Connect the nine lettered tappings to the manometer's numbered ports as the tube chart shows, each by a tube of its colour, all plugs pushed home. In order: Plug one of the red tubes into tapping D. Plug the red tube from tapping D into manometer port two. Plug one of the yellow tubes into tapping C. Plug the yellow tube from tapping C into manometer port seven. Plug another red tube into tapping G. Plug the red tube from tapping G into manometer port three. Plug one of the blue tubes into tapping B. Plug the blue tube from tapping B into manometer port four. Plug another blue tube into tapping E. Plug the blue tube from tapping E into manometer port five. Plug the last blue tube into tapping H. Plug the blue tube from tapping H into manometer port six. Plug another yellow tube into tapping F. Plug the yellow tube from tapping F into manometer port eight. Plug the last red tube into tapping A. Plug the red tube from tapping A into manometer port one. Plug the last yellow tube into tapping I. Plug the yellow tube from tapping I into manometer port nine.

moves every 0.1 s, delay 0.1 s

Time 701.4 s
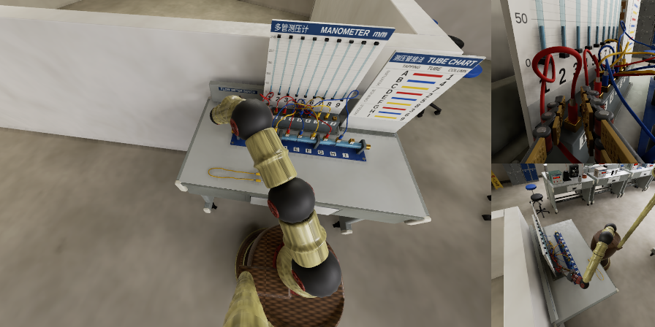C560 R529657425591515539540497408023e504580324

R487492492
R474485487
R465479483500499500507
R456470480499499503500
R453465477498500506500
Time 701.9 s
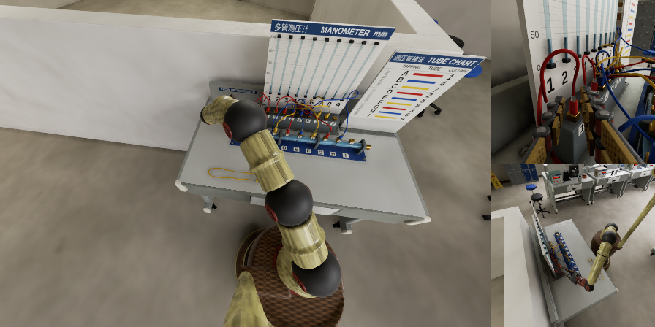C560 R515650418590516539541497409024e498576318

R452460477496501511500
R453460478493501516500
R453459478491500520500
R453461477490500522500
R450464476490501524500
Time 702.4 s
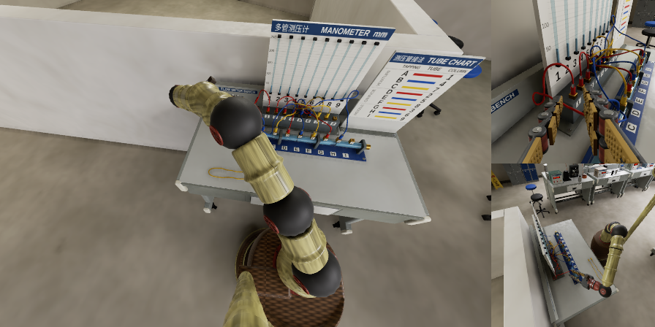C560 R489630407582545535541497409030e495562305

R449470476490502525500
R455479475494505524500
R467489473500511523500
R484499472507521522500
R500505472513530520500
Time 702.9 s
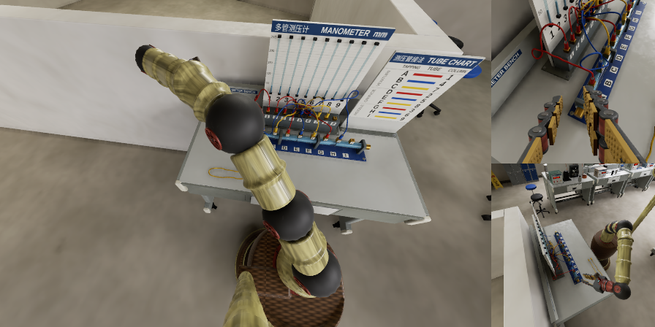C560 R469622395561576523526509404030e497556299

R514512472517539517500
R521516471519544515500
R524518471519546513500
R524518472519547511500
R524518471518548509500
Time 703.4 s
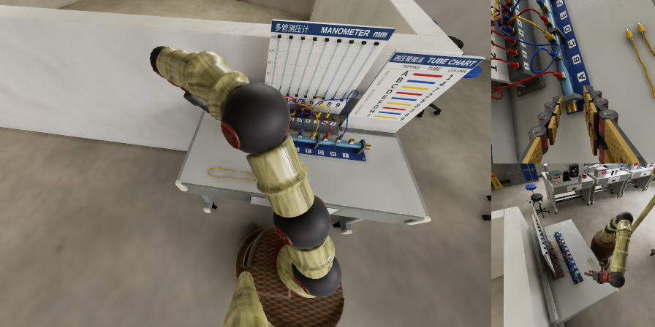C560 R478631380552585508449538423030e506548293

R524517471517548508500
R524517472518548507500e516488494
R524517472518548507500e516487492
R523517472518548507500e518486489
R522518472518548507500e519487486
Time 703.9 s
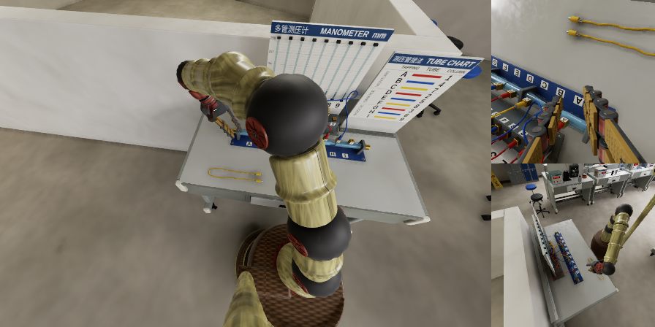C560 R490642366542591496409542502030e516540287

R522517473518548507500e520486483
R522516473518548508500e521487480
R523516473517548508500
R522517473515549508500
R522517473513549508500
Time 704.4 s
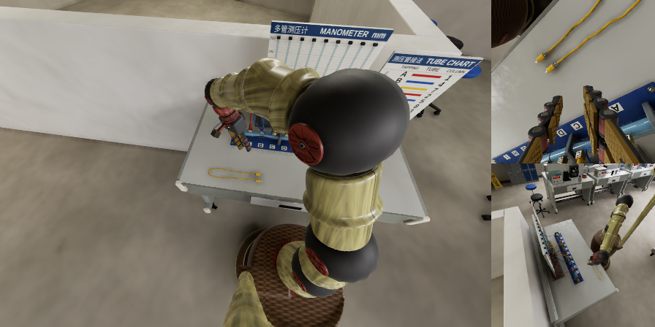C560 R501652353526596496445518581030e527533275

R521516474511549508500
R520514476509544508500
R517512480507538507500
R512509485504528505500
R508505490502518503500
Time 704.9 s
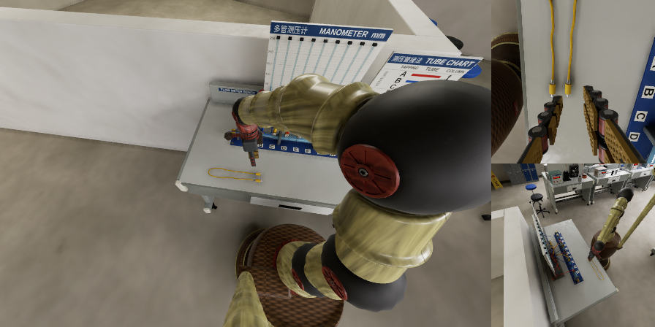C560 R509660342511599497512501599030e536530266

R504502495501509501500
Re499496503
R501498499
hold
hold
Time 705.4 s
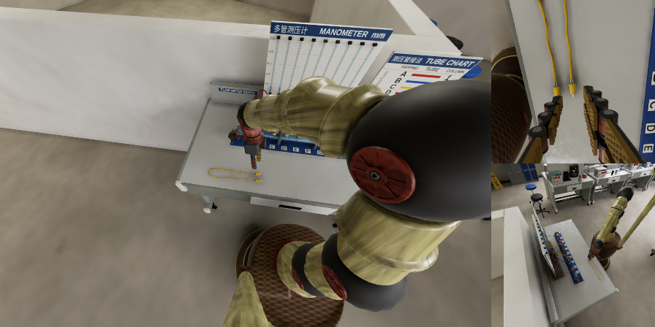C560 R510661341510599497520501598030e536529265

R502510498500498500497
R503524498500496500497
R504540498500495500500
R504547498501495500497
R504542497501496500500
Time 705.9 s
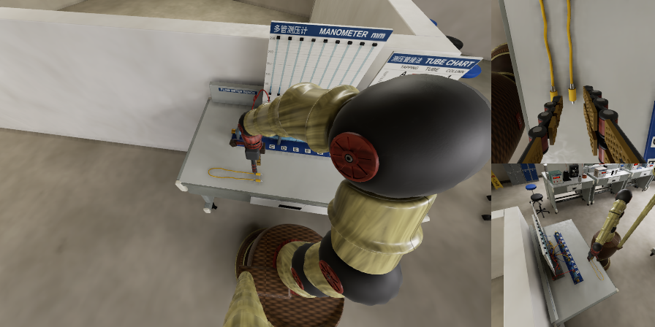C560 R511676340511599497514501599027e533533274

R502529498501497501500
R501516498
R501509498
R501503499500500500500
hold
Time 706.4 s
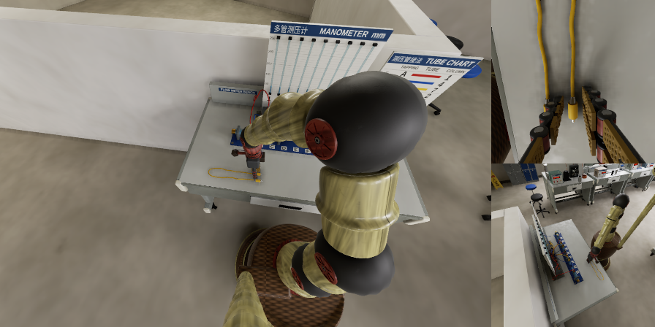C560 R512686340510599498512501599027e531536279

hold
R501500499
R501501499
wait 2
R501501499500500500473
hold
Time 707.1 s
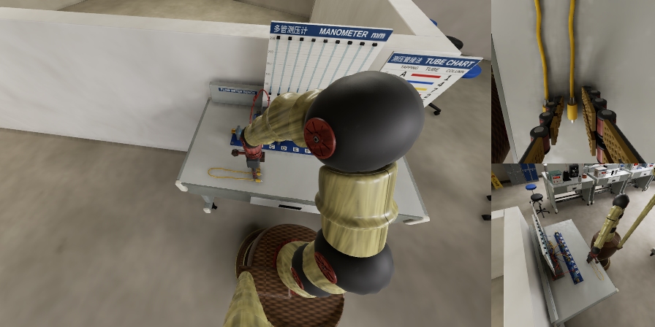C560 R512686340510599498512501599027e531536280

hold
hold
hold
hold
hold
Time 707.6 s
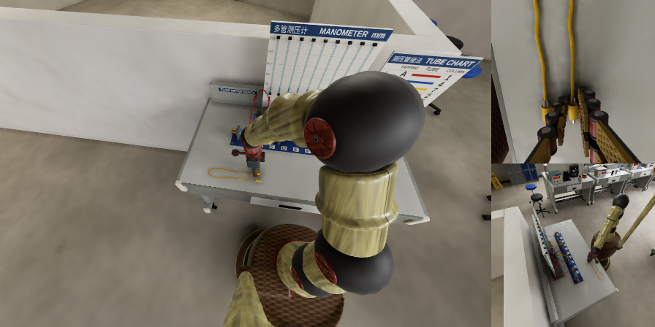C560 R512686340510599498512500599013e531536279

hold
hold
hold
hold
hold
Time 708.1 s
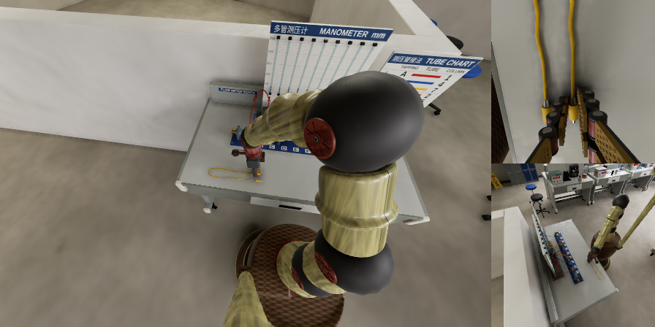C560 R512686340510599498512500599012e531536280

R501492498
R501482498
R504467500501500501500
R508455501501501502500
R513443502502502504500
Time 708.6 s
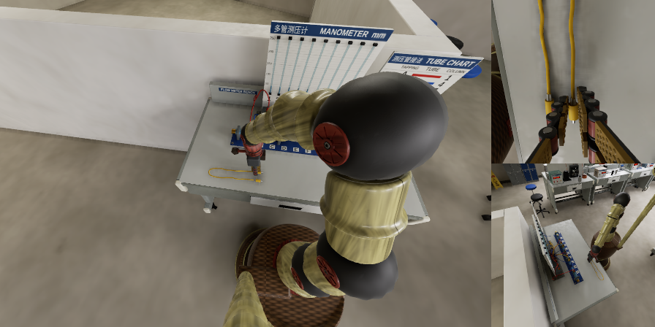C560 R513677340509600499512500599012e535532271

R517436504502502505500
R520433505502502506500
R521433506502502506500
R522433506503502506500
R522433506503502506500
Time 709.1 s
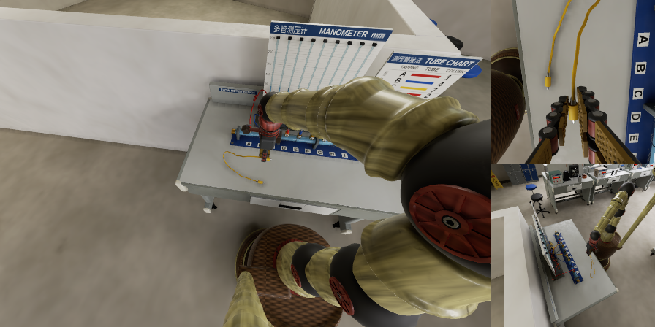C560 R521645343499600504515496599012e545526248

R522433506503502506500
R522432506503502506500
R522432506503502506500
R523433506503503506500
R523433506502503507500
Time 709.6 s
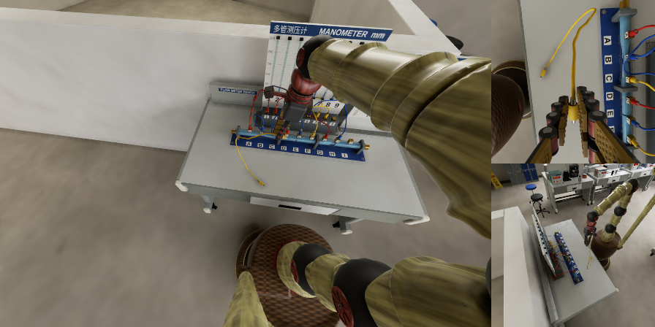C560 R532611346488599510519492598012e547524235

R522433506502502507500
R522432506503502507500
R523433506503502507500
R523434505503502507500
R524437504503502507500
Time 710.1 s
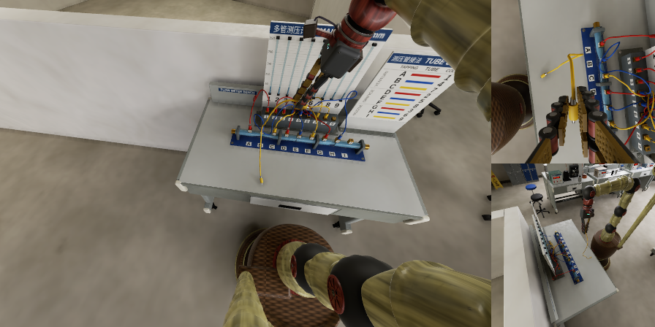C560 R543577349476596516525490596012e546524236

R529448500503502506500
R535464494503502505500
R543484485503502505500
R549501477502502504500
R554515472502502503500
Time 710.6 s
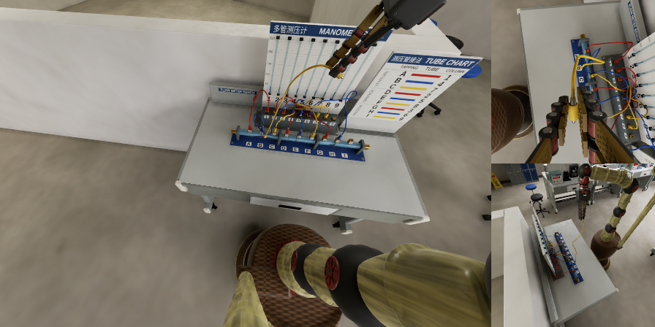C560 R560558346466591523529487595012e545524237

R556522470503502502500
R557525469503502502500
R558525469502502502500
R558525469501502502500
R557526471502503502500
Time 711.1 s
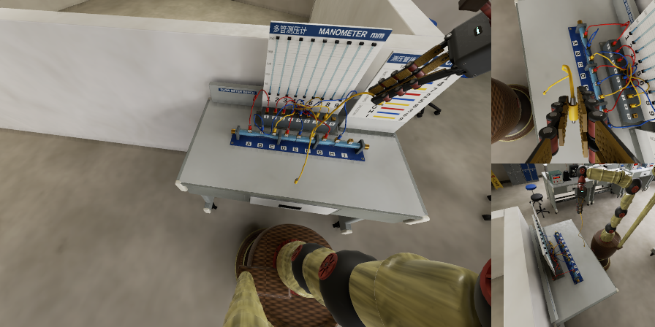C560 R588570331462588529533483593012e543524237

R552529479504507502500
R546533489506511502500
R537538506508517504500
R530542520511523506500
R524547533515527509500
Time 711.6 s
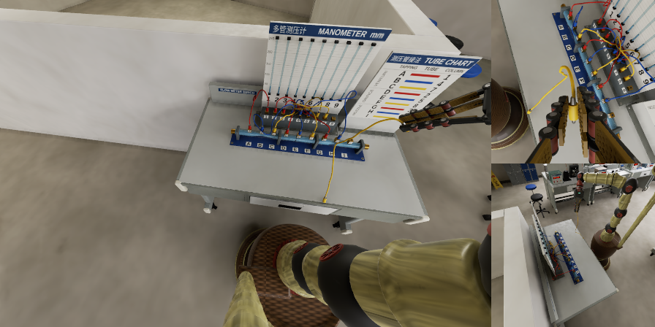C560 R612587327463581546551477582012e548525242

R520549540518529512500
R518550544519530514500
R518549544519530515500
R518548542518528514500e526505517
R518548540517526513500e532508523
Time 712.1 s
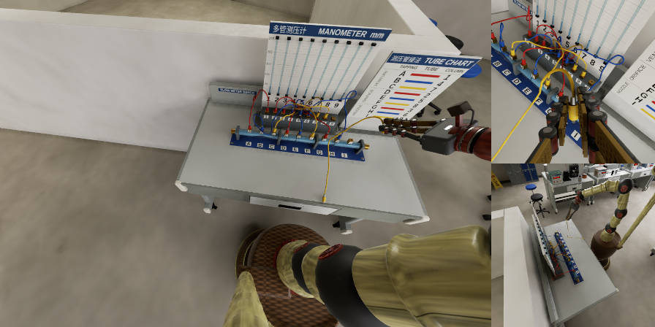C560 R622612348479553582588475539012e558527247

R518547539517525512500e536513529
R517548537517524511500e541520536
R516548534517521511500
R514549530516517510500
R511547523514513508500
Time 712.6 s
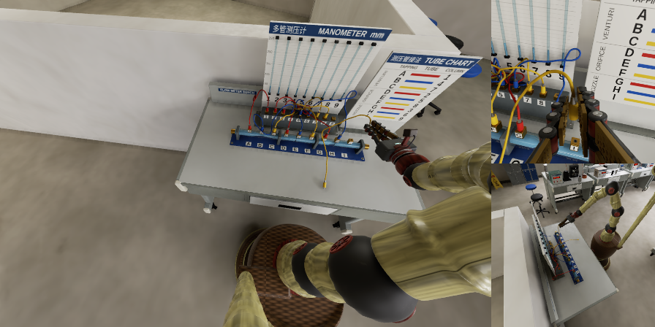C560 R631636368506525597599489496012e579537265

R507543516511509506500
R503533508506505503500
R500523503503502502500
R499510500
hold
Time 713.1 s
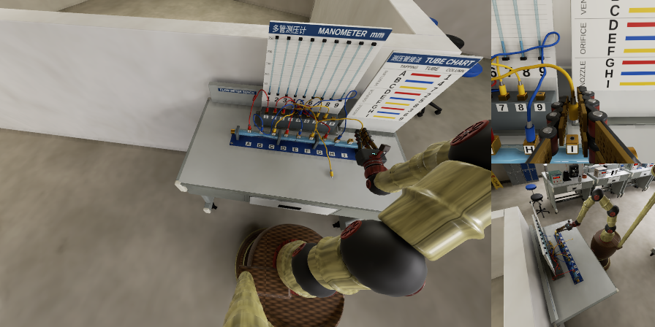C560 R634654373515512598599498485012e591550278

hold
hold
hold
R498499500
R497499500
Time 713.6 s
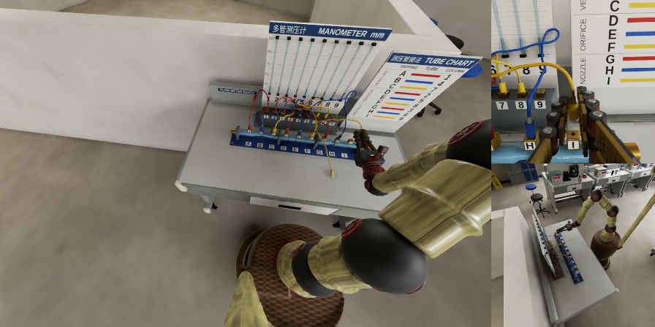C560 R634654374515512598599498485012e591550278

R497498500
hold
hold
hold
R499505499
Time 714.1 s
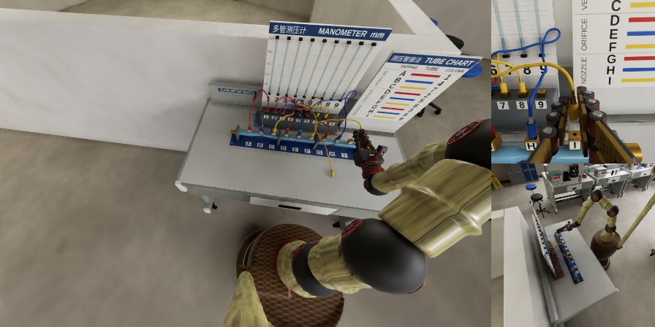C560 R634654374515512598599498485012e591550278

R499510499
R500511499
R500508499
R499506499
R498504499
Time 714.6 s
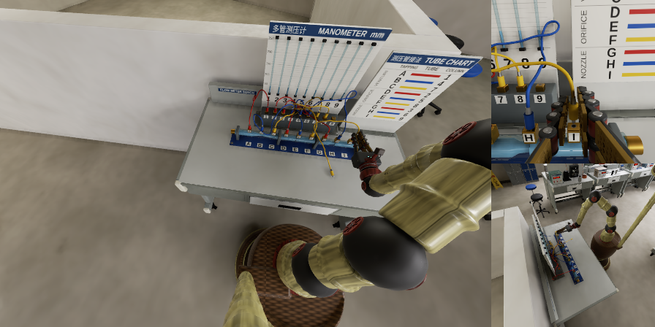C560 R634659374515512598599498485012e594554281

R499503499
R499504499
R499504499499500500500
hold
hold
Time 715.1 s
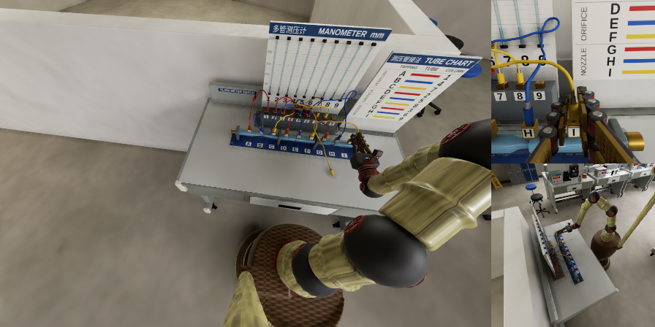C560 R634661374515512598599498485012e596555282

hold
R498504499
R498507499
R498509499
R498511498
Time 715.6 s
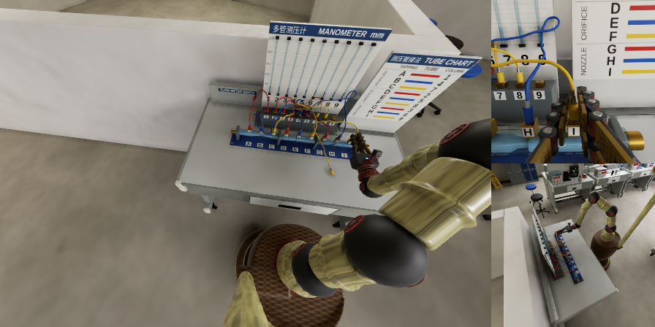C560 R634661374515511598599498485012e597556283

R498510498
R498510498
hold
hold
R499504499497500501510
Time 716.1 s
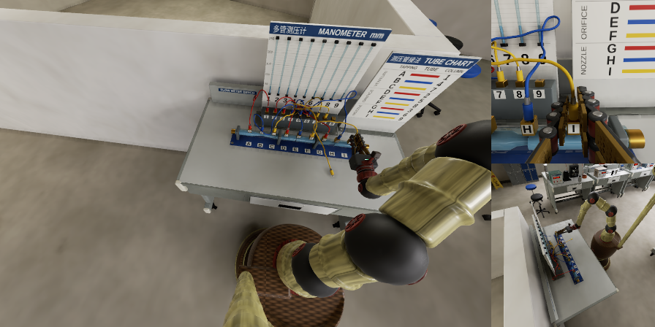C560 R635662375515509598599497485012e598557284

R499499500
R499498500
hold
hold
hold
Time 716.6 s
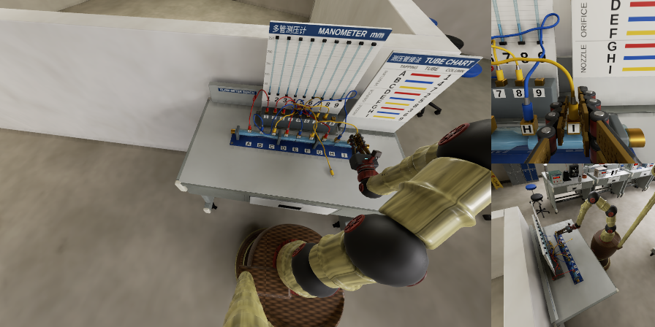C560 R634662374515512598599498485021e596556282

hold
hold
hold
R498495493
R497490486
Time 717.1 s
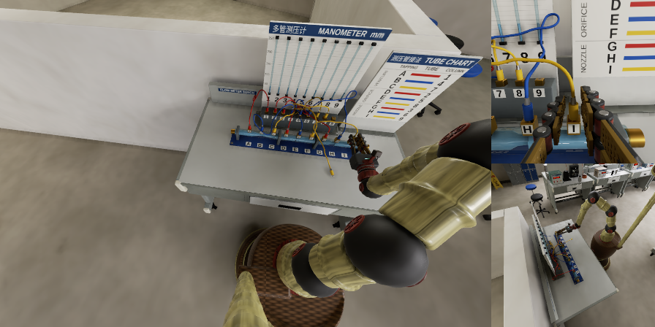C560 R634662373515512598599498485022e595555281

R496479479
R495470474498500500508
R494461468495500500500
R493459464492500501500
R490466463486499503500
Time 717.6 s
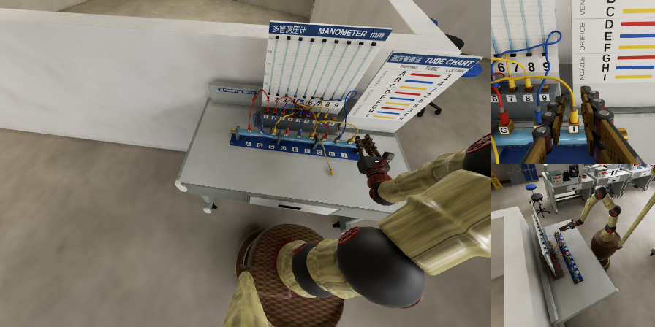C560 R631647359516518597599498484028e582541265

R488477465479497504500
R486489472475496505500
R486499479472495505500
R485507488472493506500
R485509494472493506500
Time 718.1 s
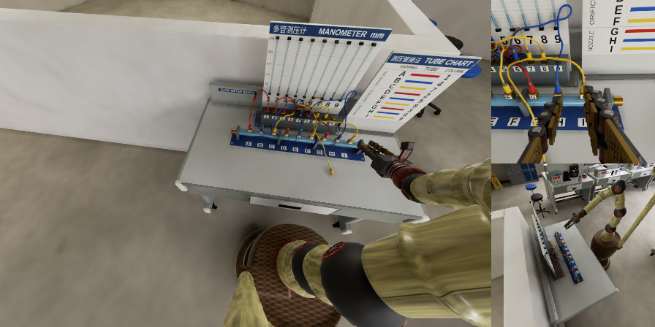C560 R625643347505558582600502492030e561528250

R485512497473493506500
R485511497473493504500
R484512496472493502500
R484511496472494500500
R483512496470494497500
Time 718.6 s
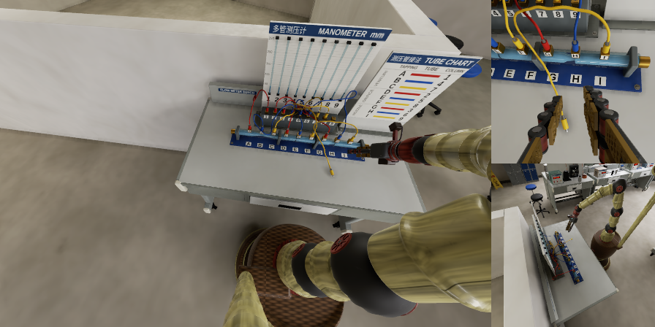C560 R616650345493589545600507501030e561526254

R482512496468494495500
R483511497469495494500
R486510497472496494500
R490507497479496495500
R493504497486497497500
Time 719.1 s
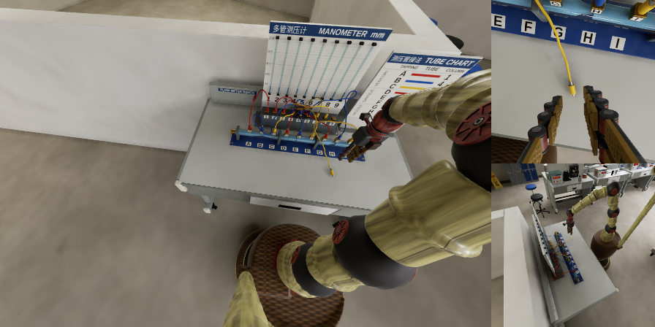C560 R609655343499600497600501508030e564529269

R496501498493499499500
hold
R499499499
hold
R499500499
R499508500502498500500
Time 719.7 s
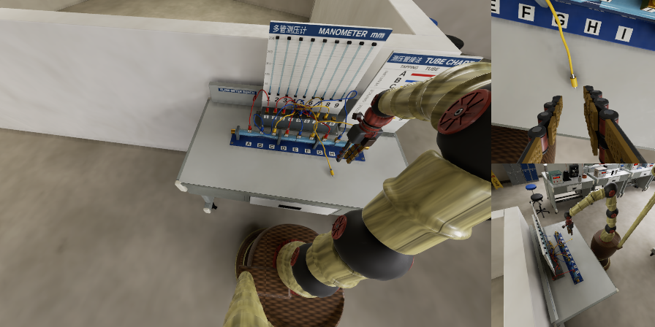C560 R608656343500600491600500509030e565530272

R499518499504496501500
R499534499508494502500
R500547499511492502500
R500549499511492502500
R500542499510493501500
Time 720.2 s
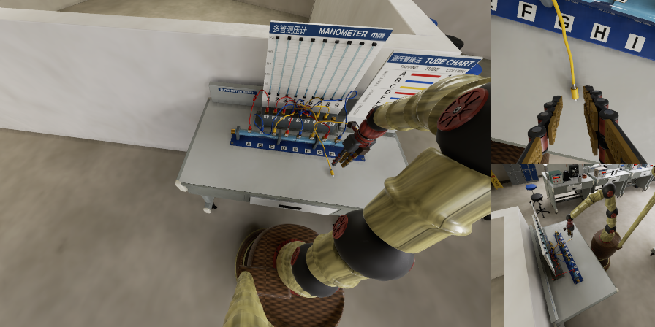C560 R608673343498600502598502518030e569533276

R500530499507496500500
R500520498
R500511499
R499507499
hold
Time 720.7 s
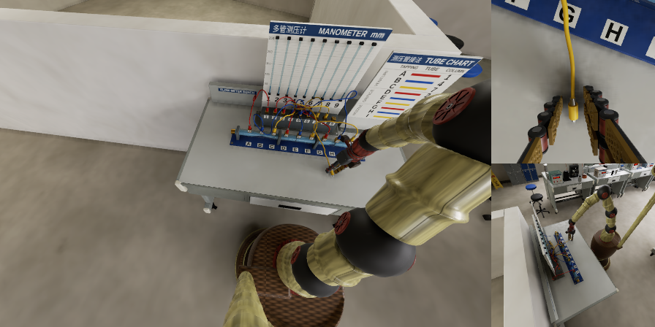C560 R608686343497600509597501523030e573536280

hold
R499501499500500500470
hold
hold
hold
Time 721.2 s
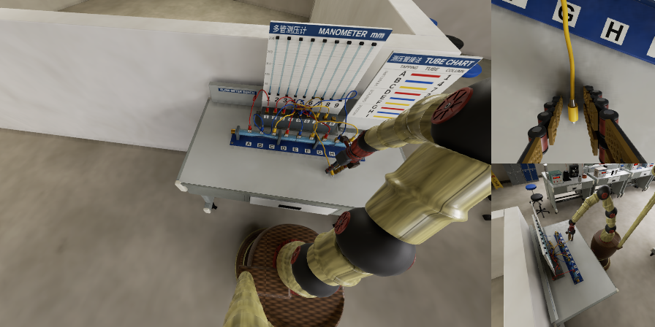C560 R608686343498600509597500523030e573536280

hold
R498500499
hold
hold
hold
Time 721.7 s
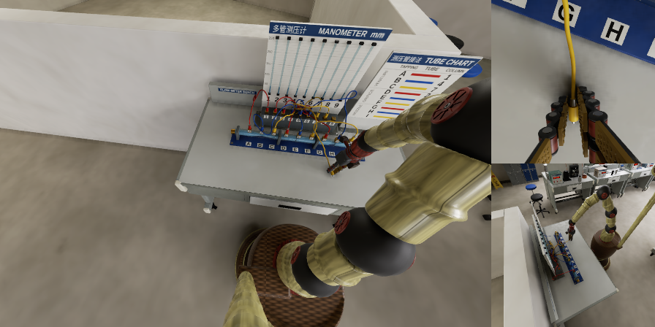C560 R608686343498600509597500523012e573536280

hold
hold
hold
hold
hold
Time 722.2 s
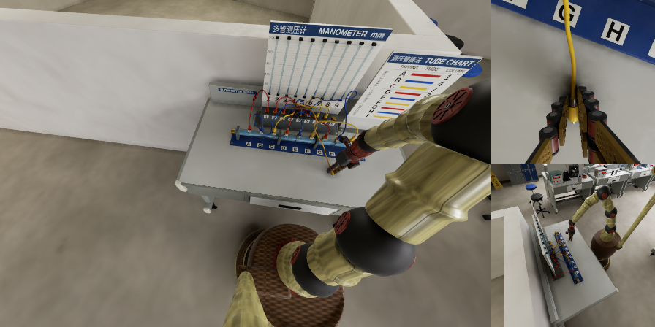C560 R608686343497600509597500523012e573536280

R499492499
R499482500501500501500
R500468503504498504500
R501457506507496508500
R502446511512493513500
R503438517516491517500
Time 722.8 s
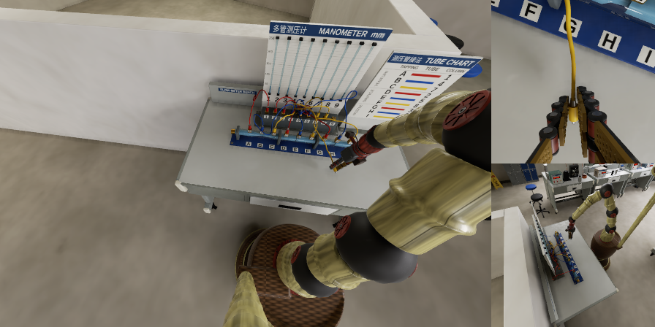C560 R608672345490598516596506527011e570532270

R503434521521489521500
R504433523525488523500
R505434526527488523500
R506439528527489521500
R507454535526490518500
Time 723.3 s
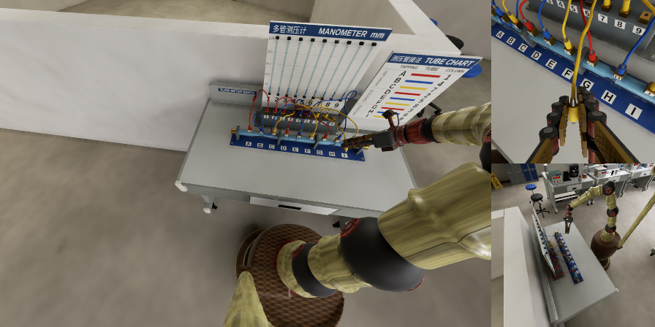C560 R610640357452575545583522551011e578533267

R508470542525492515500
R509489552522493511500
R510503559520494508500
R510512563519495506500
R511516564519496505500
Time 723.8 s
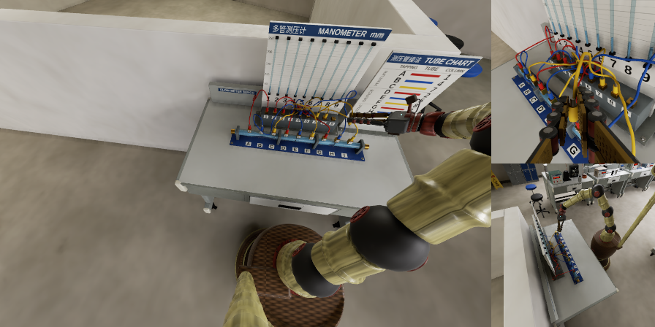C560 R615632382432543559570515570011e597548285

R510520560517497504500
R509525553516498503500
R506528541513500503500
R504528528509501502500
R501524515505501501500
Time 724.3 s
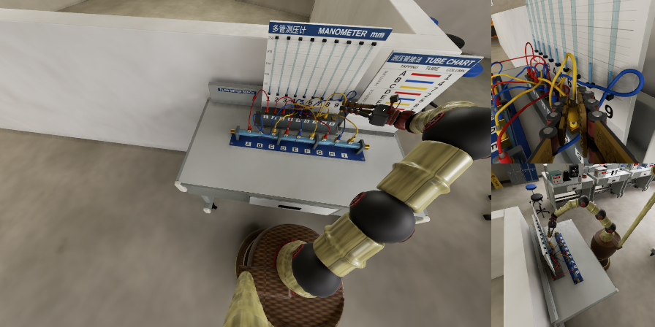C560 R620644408426523563565501576011e609571303

R500518506
R499510501
hold
R499499499
hold
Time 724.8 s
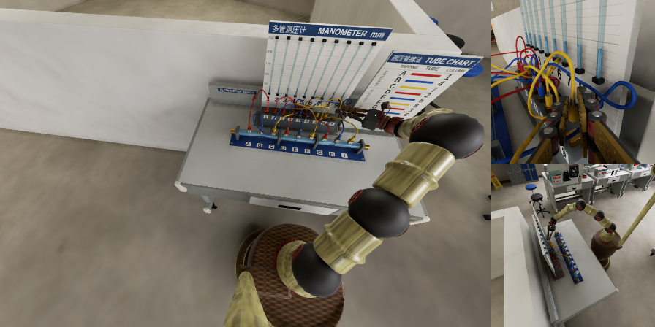C560 R621651411427521565566499575011e611575305

R499499499
R498504499
R497508499
R497509500
R499506500
R499503499
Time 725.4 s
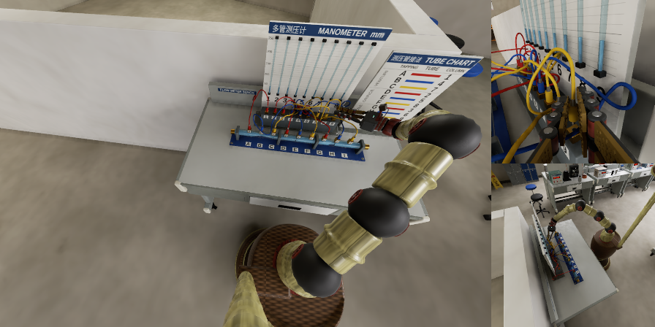C560 R620654411426521565566499575011e612577306

R499501498
hold
hold
hold
hold
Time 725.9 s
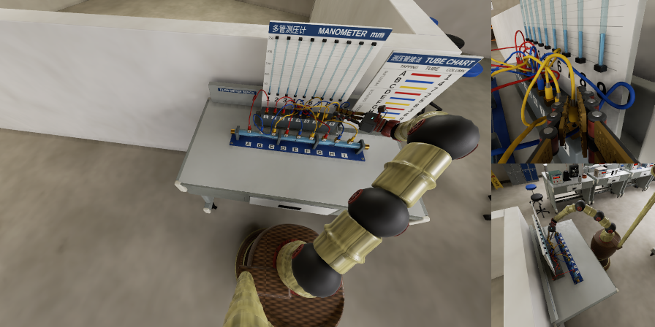C560 R620656411427521565566499575011e612577306

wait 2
R499499500
R499500500
R499502500
R499503499
R498504499
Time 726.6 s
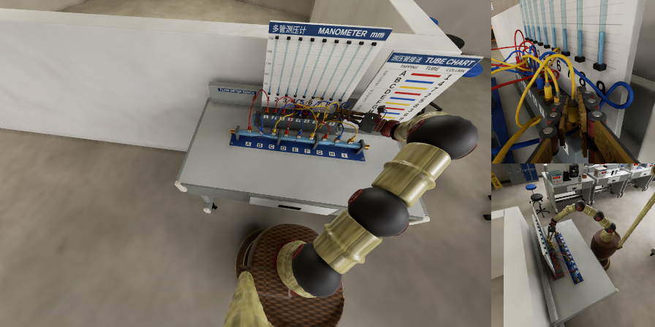C560 R620656411426520565566498575011e612578307

R498505499
hold
hold
hold
R498506499
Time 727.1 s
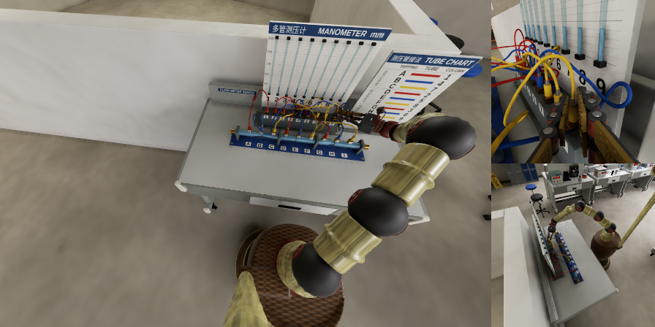C560 R621657411426520565566498575011e613579307

R499509499
R499511499
R499512499
R499512499
R499512499
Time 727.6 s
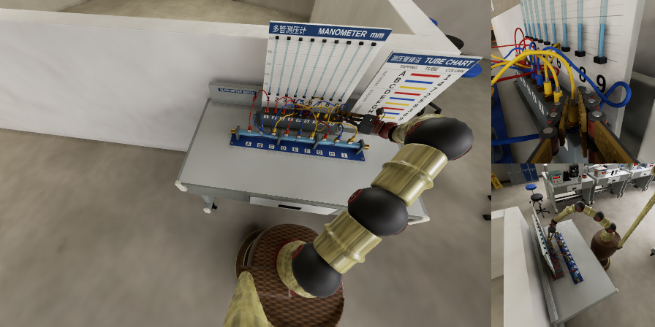C560 R621658412426519565566498575011e614581308

hold
hold
R498505499498500498510
R498500500498500498512
R498498500
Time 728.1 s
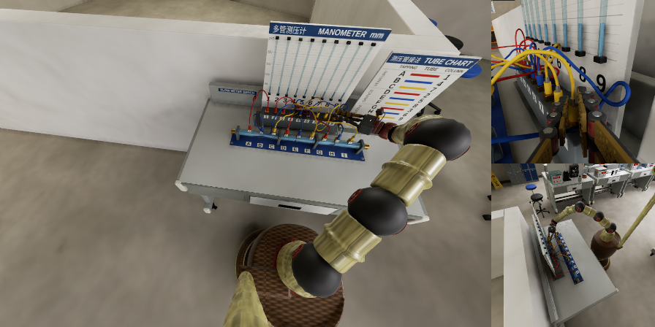C560 R621659412426519564565498576011e614581309

hold
R498498499500501499500
hold
hold
hold
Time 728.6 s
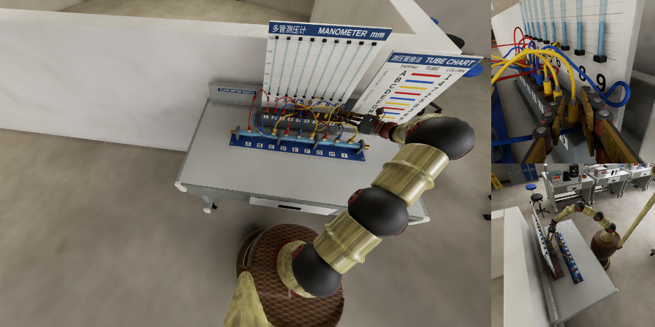C560 R620659411427520565566499575023e613579307

hold
R504495496
R509490491
R515480485
R519471481500500499537
